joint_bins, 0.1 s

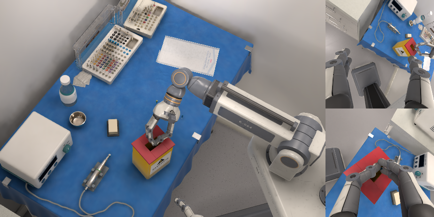R joints 46 91 11 46 -93 -34, 470 -354 200, 50 53 -69, 87 -31 39, 0, tips 0 -6 144, 12 4 144, -12 8 146. L joints -10 117 14 22 -91 91, 511 -10 350, 32 -44 -84, -32 -88 35, 126, tips 0 75 145, 12 -74 147, -12 -74 147. Torso joints 701. Camera 734 295 1682, -19 -45 -87, -96 28 7

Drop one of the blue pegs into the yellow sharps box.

128 128 128 128 128 128 0 128 128 128 128 128 128 128 128 128 128 128 128 128 128 128 255 128 128 128 128 128 128 128 128 128 128
